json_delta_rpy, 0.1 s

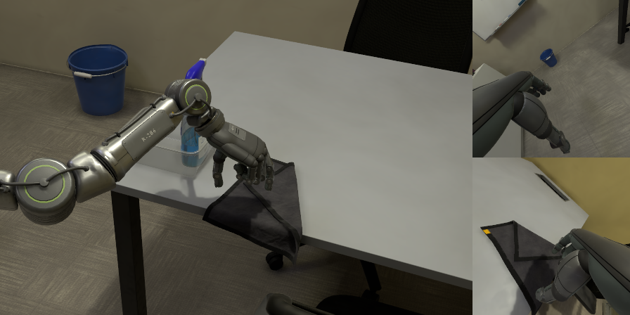R 579 -927 819, 3 0 -100, 24 -97 1, 61, tips 18 2 148, 18 110 149, 8 52 89, -12 48 79, -25 46 71. L 729 265 759, 0 0 -100, -100 0 0, 114, tips 18 13 147, 25 -124 148, 5 -124 149, -15 -125 145, -33 -123 122. Camera -574 -1288 1694, 79 26 -56, 33 -94 2

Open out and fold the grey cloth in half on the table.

{"right": {"position": {"x": -1.0, "y": -1.2, "z": -4.3}, "rotation": {"roll": 0.2, "pitch": -0.8, "yaw": -2.5}, "grip": 0.54}}
